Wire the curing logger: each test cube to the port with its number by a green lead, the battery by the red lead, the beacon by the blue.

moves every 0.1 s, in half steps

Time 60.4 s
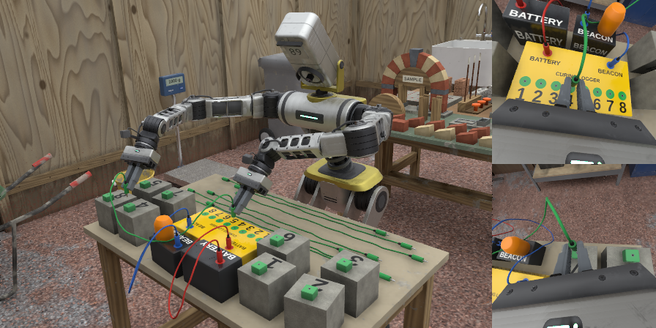C520 R397637578465570437413500549013e440603681 L478653562446570453434500576013e565597547

hold
hold
hold
R501514503502500501500 L502512501
R503528503 L501524503
R501530503 L501528503498500499500
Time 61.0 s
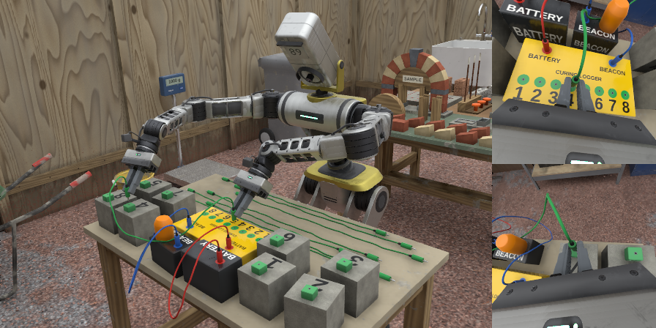C520 R397641578465570438413499549013e440604681 L478656562446570453435500576013e565598547

R500522500 L500522500
R500516500 L501516498
R500512500 L500512500
R499506497 L498508499
R499508497 L497506497
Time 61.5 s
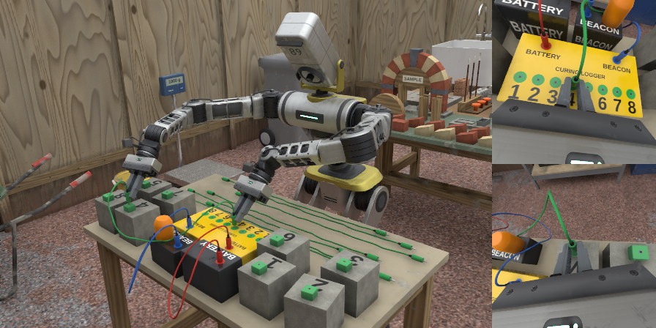C520 R397644578465570437413500548013e440606681 L478659562446570453434500575013e564601547

R498510499 L499510497
R498514499 L499514497
R497514501
L499512497
hold
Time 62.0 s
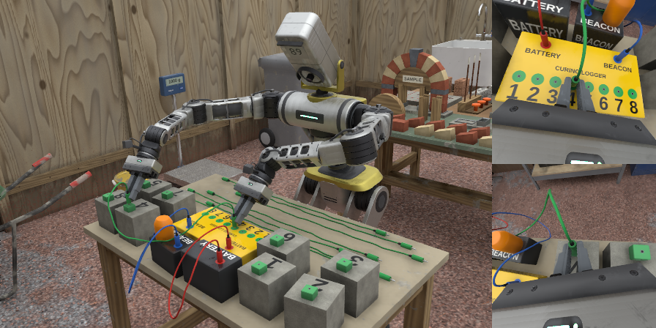C520 R397645578465569437412500548012e440607681 L478660562446569453434500576013e564602547

hold
R497520501503502499500 L501518498503500499500
R499530502503502497500 L501528498503500497500e497506501
R499538502505500498500e500504494 L501538498
R499546502508500497500 L502544501505500493500
R499544502508500495500 L502542501
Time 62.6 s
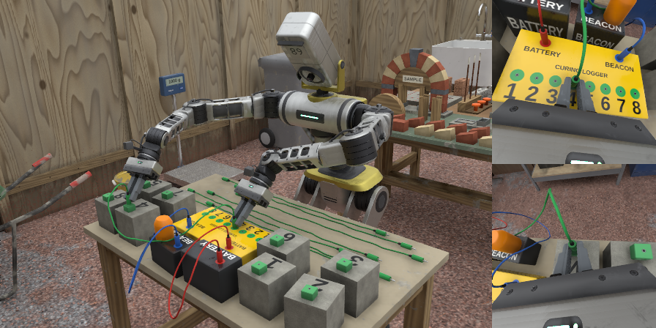C520 R397647578464569437413499549013e440607681 L478662562445568452434500575013e563603547

R499534502 L502532501
R499522502506500496500 L502520501505502493500
R499508502 L500506500
R499506502 L500504500504500495500
R499506502503500499500
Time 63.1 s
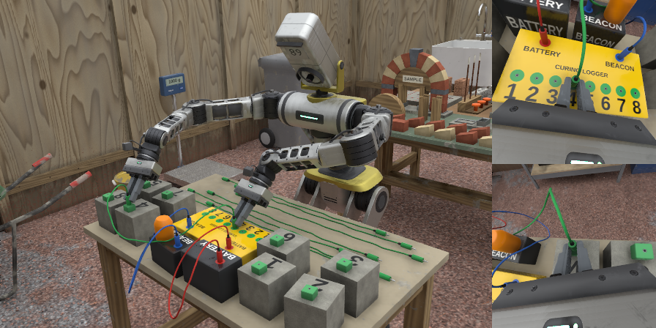C520 R397647578465570438413500549012e440607681 L478662562446570453435500576013e564602547

hold
hold
R499506502503500499510 L500504500501500498510
R499506502503500499507 L500504500501500498507
hold
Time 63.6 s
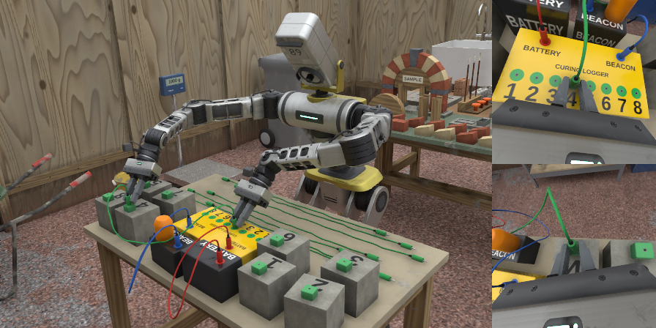C520 R397648579465571438413500549019e440607681 L478663562446570453435500576020e563602547

L500500500
R501494503500500500496 L503494503500500500496
R512476519502500501500 L520474516501502498500
R523454541506496502504 L536452529500504494504
R530440552514490503500 L547440535497510484500e518448498
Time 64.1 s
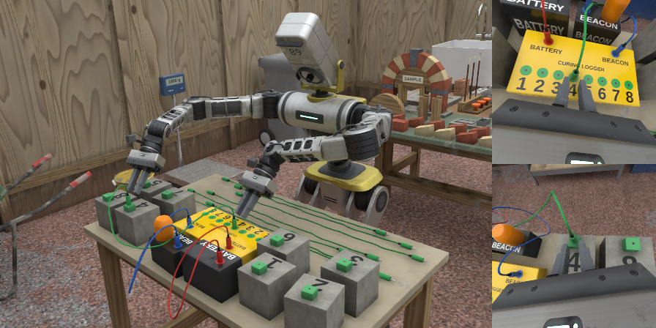C520 R401641585466572440412497547019e439604686 L484655566448572455437503577020e566599546

R531442553523486502500 L550440532498516476500e521440501
R534458547529482502500 L550452515499520470500
R534478541530480505500 L549466495499520468500
R533490538530482505500 L549476482499520470500
R531496537531482503500 L549478478499520470500
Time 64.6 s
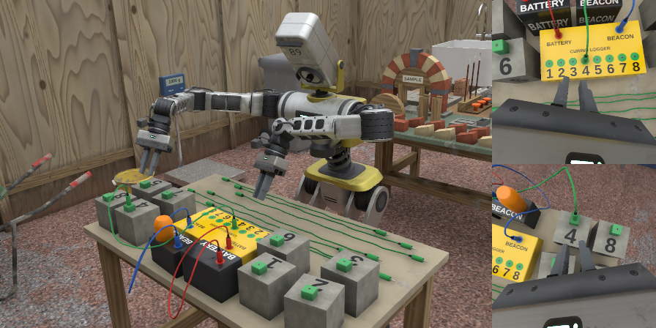C520 R409632597471585456406483529019e439597691 L497645567461584462455519587020e575587546

R532500535531482503500e503476497 L549480472499520468500
R532502534530482505500 L548482469499520468500
R532502534530482505500 L549484467499520470500
R530506535531482503500 L549486467499520470500
R530508533531482503500 L549490467499520470500
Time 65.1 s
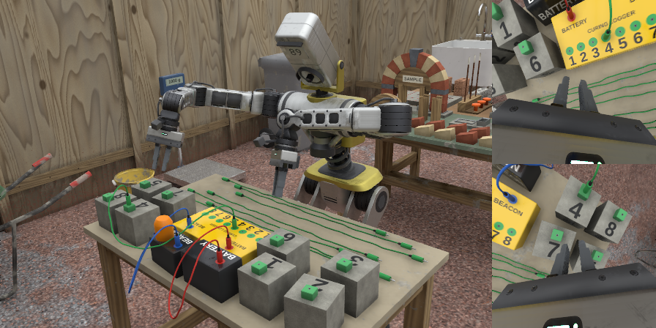C520 R417633606473593474404475508019e440592691 L510640559479592467478528593020e585583545

R530508533531482503500 L548492469499520468500e523490500
R530508533530482505500 L548496469499520468500e518488503
R530510535530482505500 L545498470499520470500
R528514534531482503500 L543500471499520470500
R528514534531482503500 L542504473499520470500
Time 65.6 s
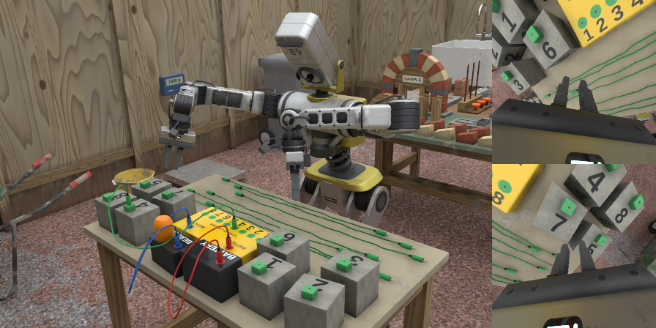C520 R426636616472596500406472481019e440590688 L524639550503595468508531595020e590582545

R528516532530482505500 L542506473499520470500
R528516532530482505500 L542508473499520470500
R526518533531482503500e503492486 L540512474499520470500
R526518533531482503500e503490486 L537514476499520470500
R527520531530482505500e505484487 L537518476499520468500
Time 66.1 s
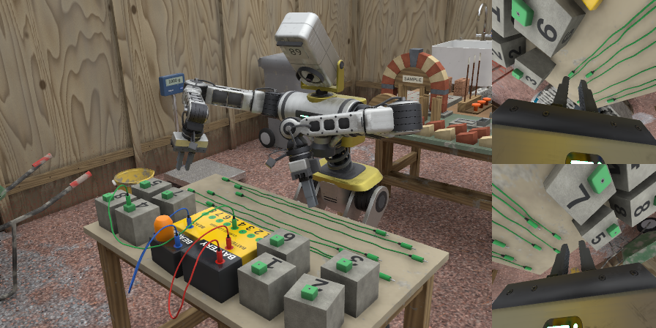C520 R434641625465591521413477457019e441588685 L535642543523591465535526590020e592582544

R527524531530480505500e507482481 L537520476497520469500
R525528529531482503500e508480478 L534524477499520470500
R524530528529482502500e510482474 L532528478499520470500
R522538527528482504500e507496471 L531534480499520470500
R520546527530482505500 L529542481499520470500
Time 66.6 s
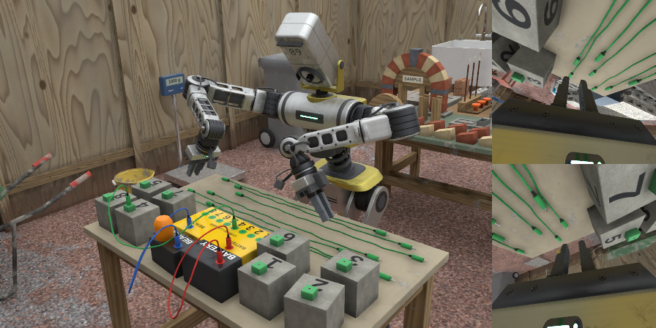C520 R440650633456581539423488437019e443584678 L544650537541581458557513581020e589585544

R517554523528484504500 L526552482498518471500
R513560518526486504500 L521558484499518474500
R508560512521488501500 L512558490500514478500e468522499
R504554506515490501500 L507554494499510485500
R501532503508494501500 L503532499499506491500
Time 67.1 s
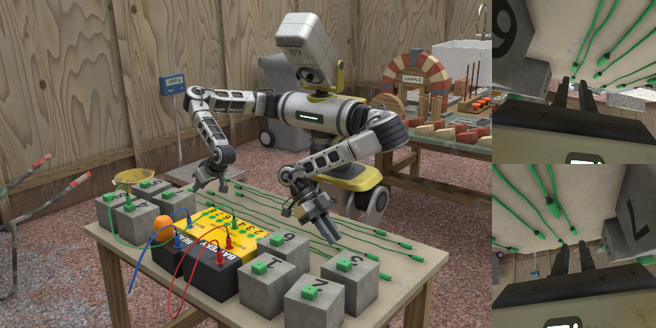C520 R443665637449571549431500427019e444592669 L548665534551571451569500573020e582591543

hold
L499500502
hold
R495502502 L503502497
R478512519498494499500 L523512479
R458524538498490499500 L540524462
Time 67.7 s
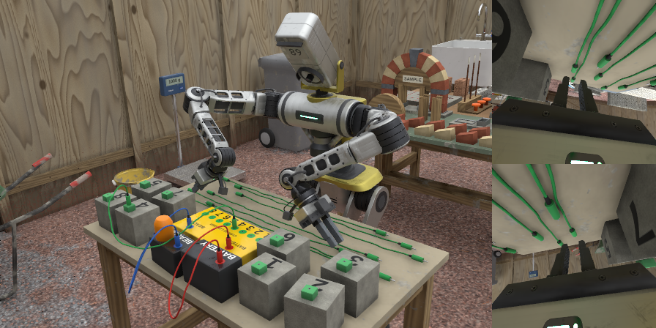C520 R440666639448571548433500426019e443593670 L550666532551570451569500572020e583593543

R457532539498490499500e487502544 L543534461
R466538532500492500500 L534538468501500503500
R480538518 L520540482
R493536506 L505534493
R498528499 L493520491
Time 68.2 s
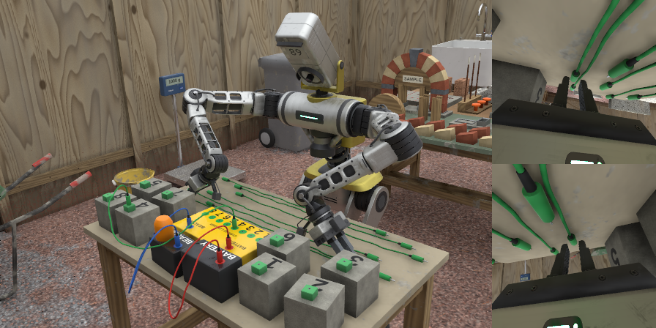C520 R433676646445571544437500422019e441596676 L558676525551571452569500572020e589598541

R500518500 L487508484
R500510500 L489508489
R500502500 L494510498
L498508499
hold
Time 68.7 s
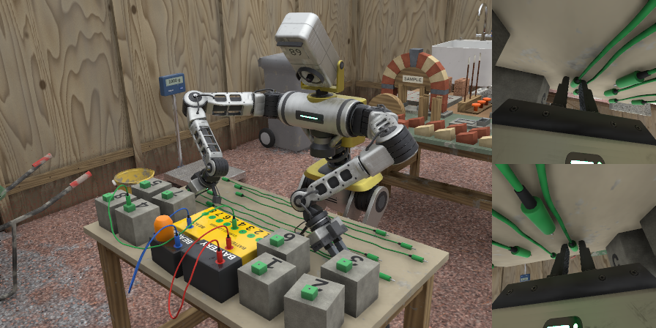C520 R433678646445571545437500422019e441598676 L556678523551571452569500573020e587599541

R500502500498500499480 L500502500500500500480
hold
R498502499500500500500
hold
hold
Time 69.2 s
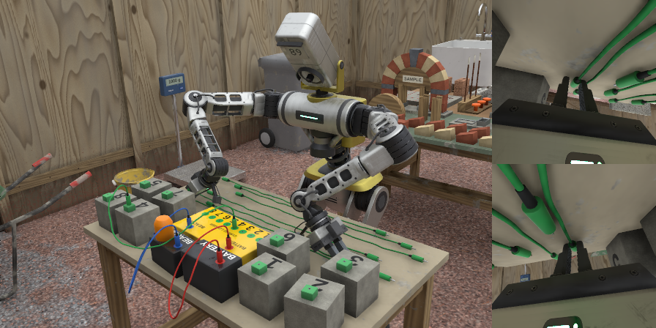C520 R433678646445571544437500422012e441598676 L556678523551571451569500573013e587599541

hold
hold
hold
R502472494498502499500 L496472500499498502500e504482501
R504440489496504499500 L490440503500496504500e509466504
R503414486490508498500 L487414506501490509500e519456505
